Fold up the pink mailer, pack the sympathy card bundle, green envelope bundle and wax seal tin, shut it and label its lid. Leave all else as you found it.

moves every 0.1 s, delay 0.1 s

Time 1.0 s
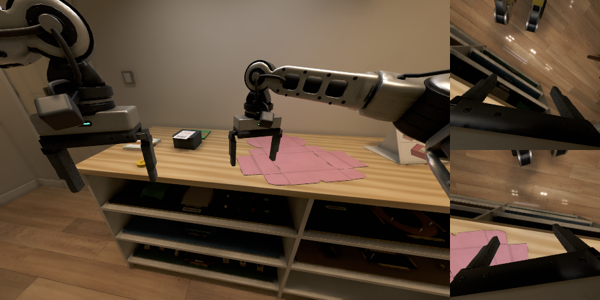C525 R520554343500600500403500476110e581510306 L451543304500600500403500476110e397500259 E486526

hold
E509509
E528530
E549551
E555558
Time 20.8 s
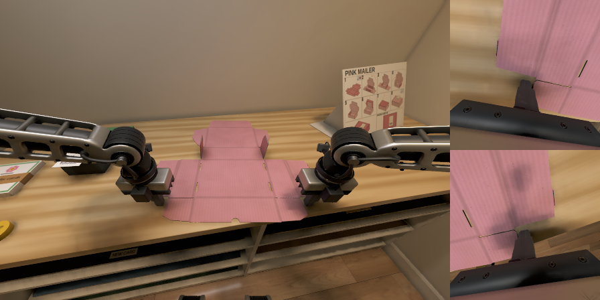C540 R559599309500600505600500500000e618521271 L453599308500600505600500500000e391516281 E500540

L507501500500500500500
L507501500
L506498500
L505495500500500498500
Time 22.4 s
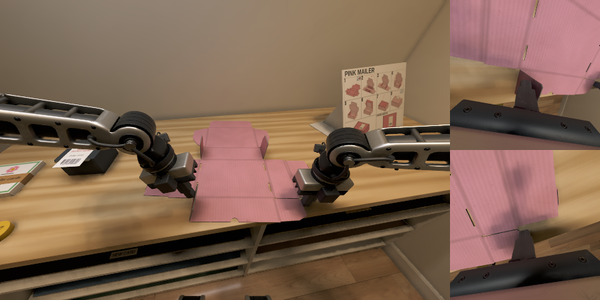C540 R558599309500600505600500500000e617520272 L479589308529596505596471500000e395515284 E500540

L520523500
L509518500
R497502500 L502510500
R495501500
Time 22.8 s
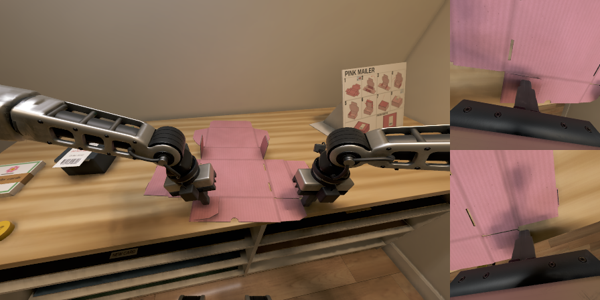C540 R558600309501600505600499500000e617520273 L487597309526596505597474500000e406517294 E500540

R495499500
R495496500500500503500
R495492500500500509500
R495489500501500516500
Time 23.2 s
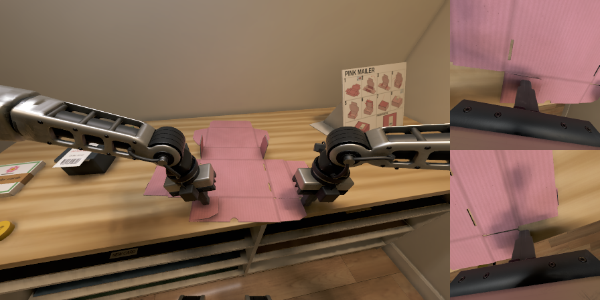C540 R557598308497600505600503499000e618521271 L486597309526597505597474500000e406517294 E500540

R495488500501499520500
R493487500500499520500
R489487500500500520500
R484487500500500518500
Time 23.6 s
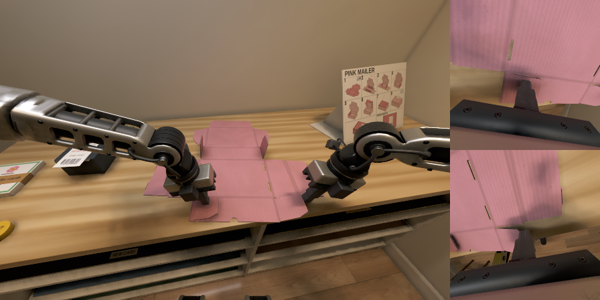C540 R556593309473596505596527500000e623524261 L486597309525597505597475500000e406517294 E500540

R472488500
R460491500500499500500
R454495501500499493500e474479547
R454500501500500492500e465477551
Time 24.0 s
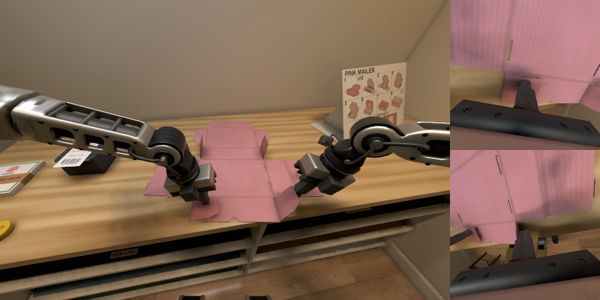C540 R543588309465593506594535500000e623524263 L487597308526596505597474500000e407517294 E500540

R458514500500500493500
R467524501500500495500
R481523500
R491517501
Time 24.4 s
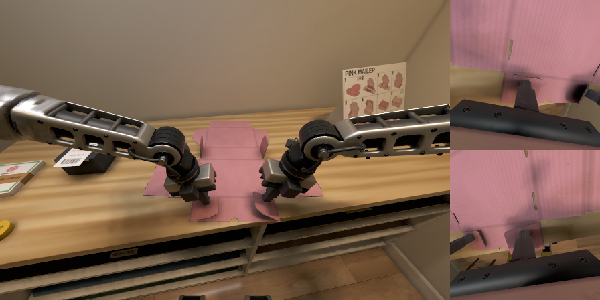C540 R527595308474597505597526500000e607517283 L487597308526596505597474500000e406517294 E500540

R497510501
hold
hold
R498494494500500497500 L503483506500500500500e501488498
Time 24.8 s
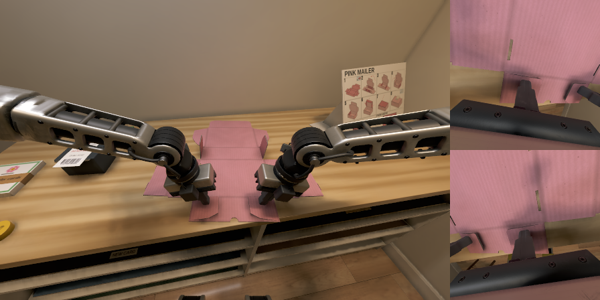C540 R526597309474596505597526500000e605519286 L486597309526596505597474500000e406517294 E500540

R497485487500500495500 L505467513501500500500
R498481481500500494500 L507472519507499503500
R501483478500500493500 L508490522512498507500
R503488477500500493500 L510499525514497508500
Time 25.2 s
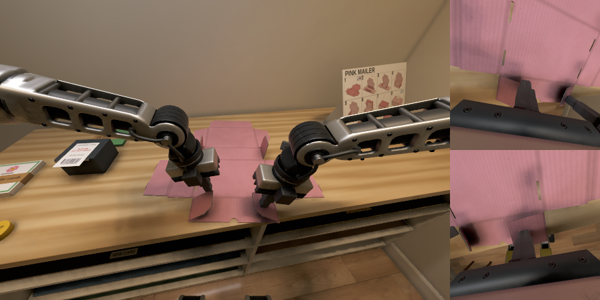C540 R525591302482598505598518500000e603515287 L489588314522597512597477499000e409512294 E500540

R505492475500501493500e492486501 L510502526514497508540
R508494475500501493500e495486499 L511507529509498508540
R513495478500500493500 L512513533504500509540
R520496488500500493500 L512516534501500509521
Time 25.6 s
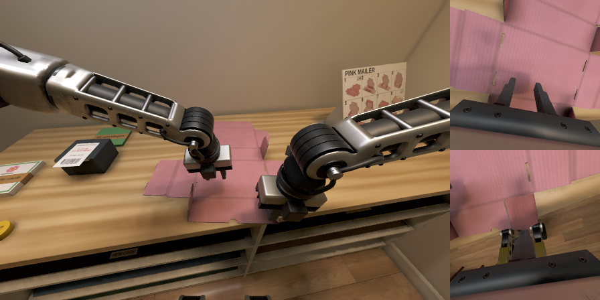C540 R528588292492599506600508499000e600509287 L494590326510596527599490500049e421508298 E500540

R524497496499500493500 L511515531500500509500
R517498500 L506510520
L502504507
hold
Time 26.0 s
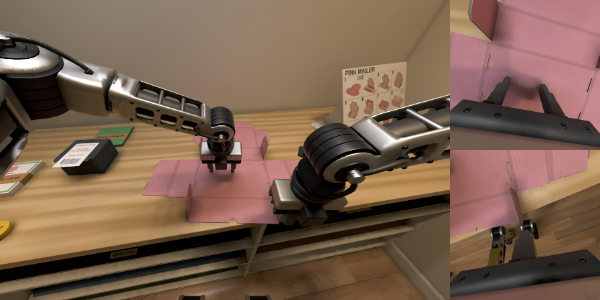C540 R536586290499600505600501499000e604507283 L497595337500596527600500500060e434513303 E500540

hold
hold
R498501503500501500500 L499506499500501500500
R497501506 L498511499e502502501
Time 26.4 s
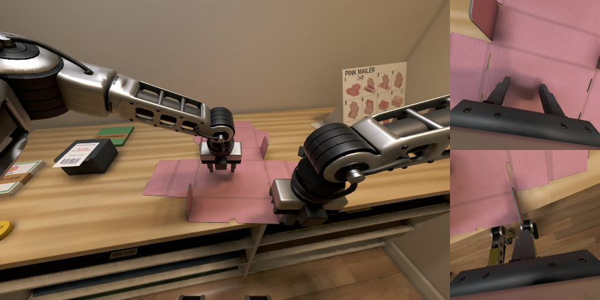C540 R536586290500600505600500499000e604507283 L497595337500596528600500500060e434513303 E500540

R498500508 L498514499500501500500
R499498509 L500511500
R500490516 L500509500
R500482526
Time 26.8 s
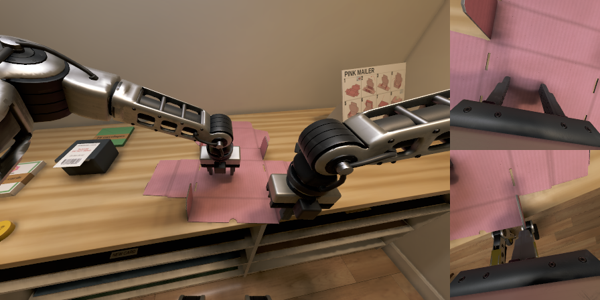C540 R535585295500600505600500499000e603507284 L497598337501596528600500499060e434514303 E500540

R501481535501501500500
R501486541
R501495545501500500500e491499507
R501506545e490503510 L500510498
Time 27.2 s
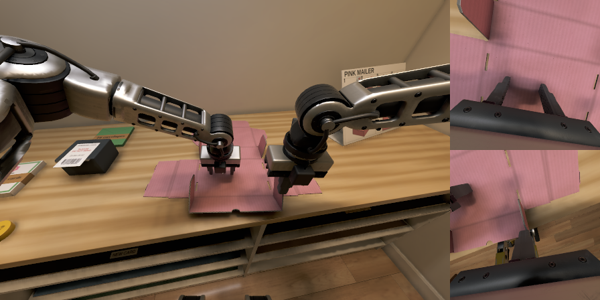C540 R535578308500600505600500498000e602506284 L497598338500596529600500499060e434514304 E500540

R502516541e488509513
R502523534
R503522519
R503515507
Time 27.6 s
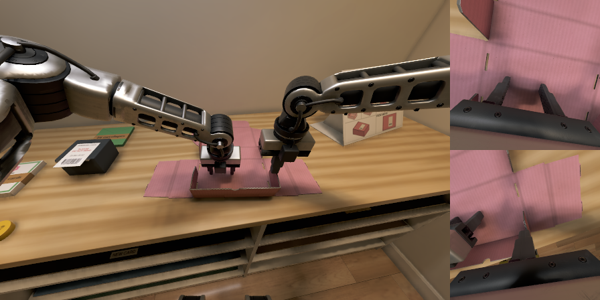C540 R535581324499600508600501498000e598507288 L497598338501596529600500499060e434514304 E500540

R504500512497500499500
R504487526496500499500
R503484544498500500500
R503492551498500500540
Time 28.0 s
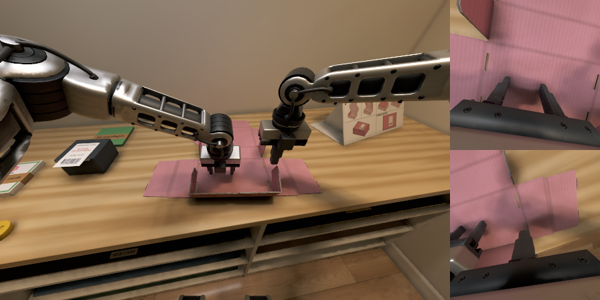C540 R536577332500600504600500498000e595508290 L497598337500596529600500499060e434514303 E500540

R503504553498500500540
R502513552499500500540
R502521550499500500519
R501524545499500500500
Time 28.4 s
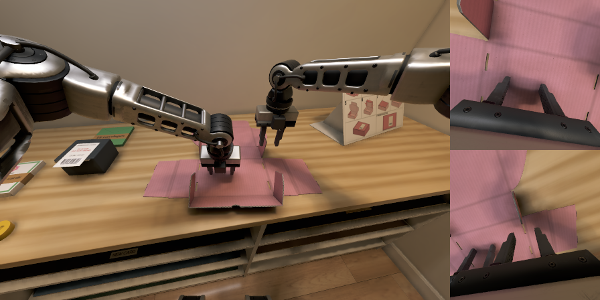C540 R537581357500600501600500498050e581516300 L497598337500596529600500499060e434514303 E500540

R500517528
R500507510
hold
hold
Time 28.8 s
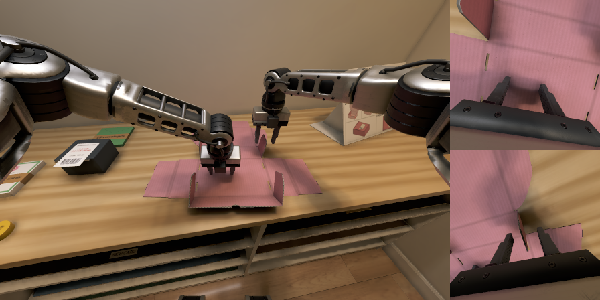C540 R537585364500600500600500498050e575520303 L497598338500596529600500499060e434514303 E500540

R495501507500497500460
R492502512500495500460
R493502509500497500471
R497501504500499500500
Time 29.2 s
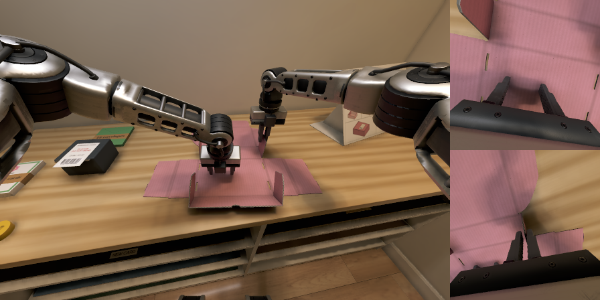C540 R535585366500600500600500502002e570522304 L497598338500596529600500499060e434514303 E500540

hold
hold
hold
R500496495505500501505
R501492486510500501500
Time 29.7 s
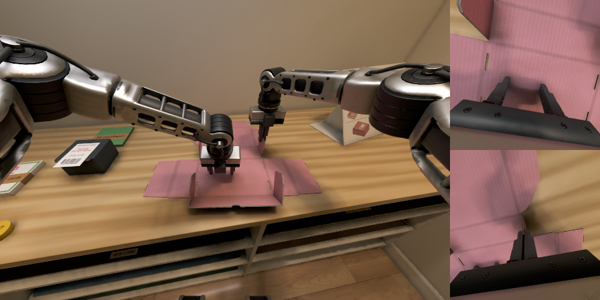C540 R535585366501600501600499503002e572520304 L497598338500596529600500499060e434514303 E500540

R501491476512500501500e538475483
R499492470512500501500
R498497466512499501500
R498503466512498501500
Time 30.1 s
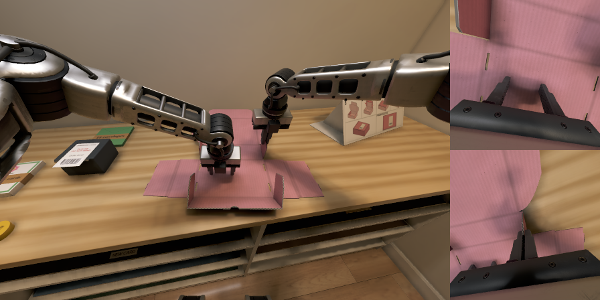C540 R536583359501598520600499501003e584513298 L497598337501596528600500498060e434514303 E500540

R498512467511498501505
R498519469510498501500
R498524473508498500500
R498525480506498500500
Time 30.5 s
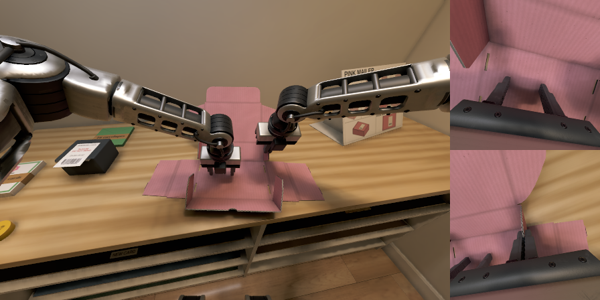C540 R536584346500590543600500500003e596509291 L497598337501596528600500498060e434514304 E500540

R498521489
hold
hold
hold
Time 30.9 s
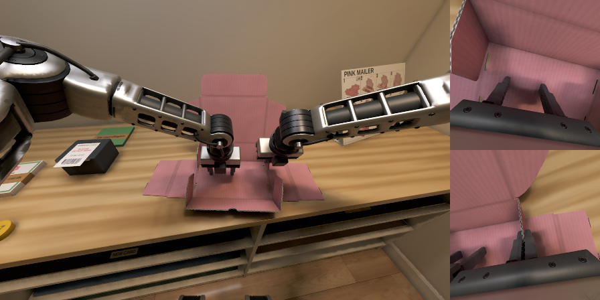C540 R536588342500588548600499501003e596510291 L497598337501596528600500498060e434514304 E500540

R499511497497500501500
R499512491495501501500
R499513487494502500500
R498510486494502500500
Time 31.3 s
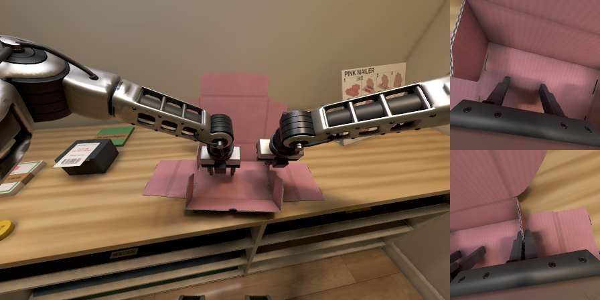C540 R536589340500588547600500499003e597510290 L497598337501596528600500498060e434514304 E500540

R498507489
R498504493497500500500
hold
hold
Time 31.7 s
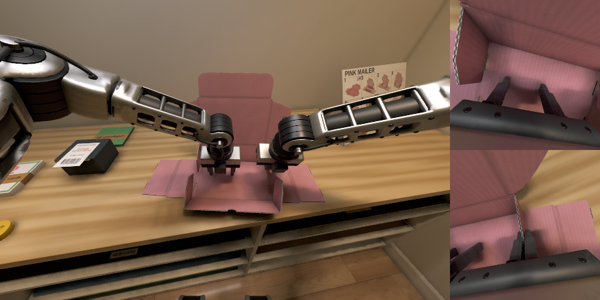C540 R536591337502590544600500496003e596511291 L497598336501596528600500498060e434514303 E500540

R499503498498499500490 L495493491498500500460
L492476478495500500460
L490464471494500500460
L487463468494501500473
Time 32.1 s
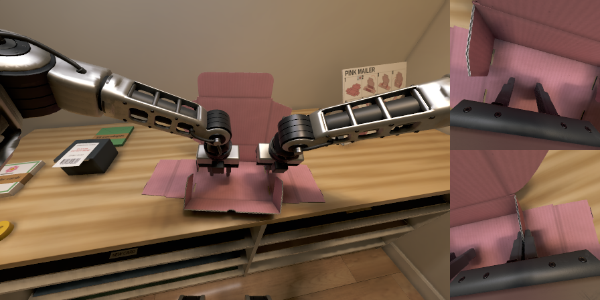C540 R536591336502590543600500496002e596511290 L495593332501597524600500498027e431511302 E500540

R500503499 L483467467494501500500
L480470465494501500500
L478474464493501501500
L476479463493501501500e473487482
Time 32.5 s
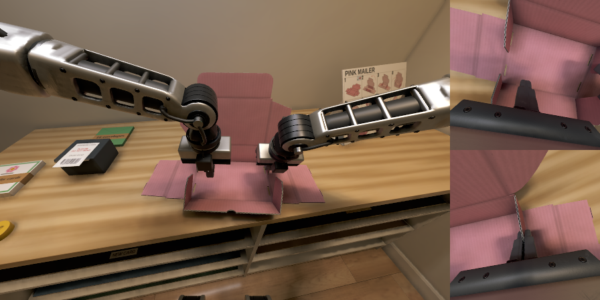C540 R535591336501590543600500497002e596511290 L488579318501599516600500497000e420503296 E500540

L471494465493500500500e470494482
L469508469494500500500
L480509481
L493504493498500501500
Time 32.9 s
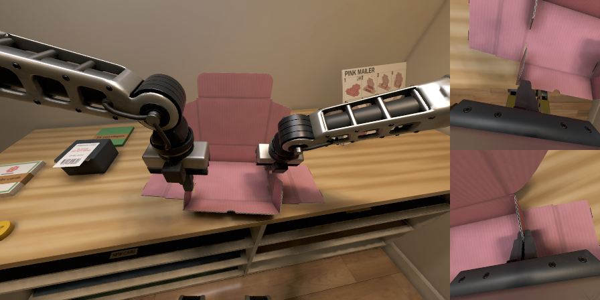C540 R535591336501590543600500497002e596511290 L475576302501600506600499496000e406501288 E500540

hold
hold
L498504507
L497508514
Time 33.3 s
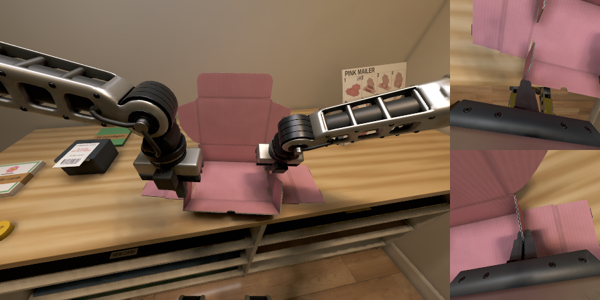C540 R535591336501590543600500497002e596511290 L475577301500600505600500496000e406501288 E500540

L498506523
L500503530
L500507533
L500513532
